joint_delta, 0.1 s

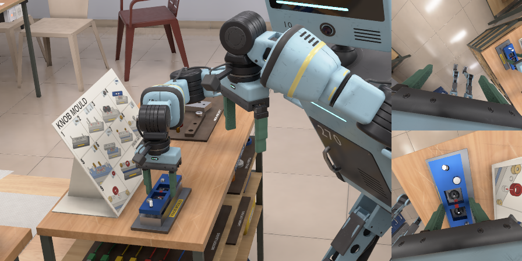R joints 109 35 -78 91 83 -97 6, 554 -182 60, 0 0 -100, 75 -66 0, 56. L joints 150 32 -85 79 -66 115 -127, 508 200 365, 0 0 -100, 0 -100 0, 110. Torso joints 386. Base. Camera 1074 1230 920, -37 -83 -42, -90 43 -5

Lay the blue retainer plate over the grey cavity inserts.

R495501485499497518499490 L498501499503500498501500 T502 B500500500
